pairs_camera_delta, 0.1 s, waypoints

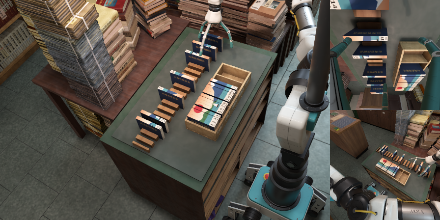R 239 -334 1714, -2 77 63, 46 57 -68, 175, tips 0 -110 191, 95 55 191, -95 55 191. Base. Camera 1397, -15 -56 -81

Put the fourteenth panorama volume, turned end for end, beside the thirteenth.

position x=-5 y=-39 z=+29 rotation rx=-1.3 ry=-0.5 rz=+1.1 thumb thumb_x=+0 thumb_y=+0 thumb_z=+0 index index_x=+0 index_y=+0 index_z=+0 middle middle_x=+1 middle_y=+0 middle_z=+0 | base forward=+0 left=-1 turn_left=+0.0
